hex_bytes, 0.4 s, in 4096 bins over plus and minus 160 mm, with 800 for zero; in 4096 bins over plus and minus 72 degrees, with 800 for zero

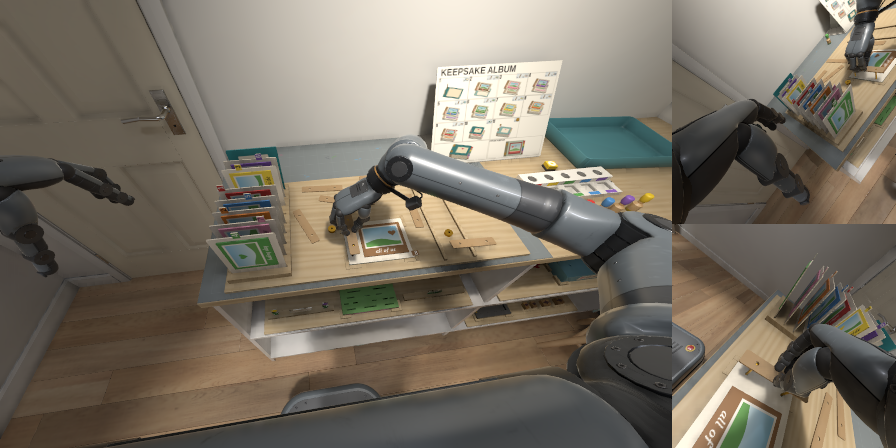R 35 492 372, -1 100 -1, -99 -1 -12, 6, tips 16 35 124, 24 56 125, 6 60 125, -13 42 57. L -336 267 203, -1 100 0, -21 0 -98, 96, tips 17 13 122, 29 -106 123, 6 -107 125, -18 -107 121. Base. Head -8 52. Camera 574, 0 79 62, 100 0 0

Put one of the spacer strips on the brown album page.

8017F5865800800800FFF800800800800800800800800800800800800800800800800800800000800800800800800800800800800800800800800800800800800
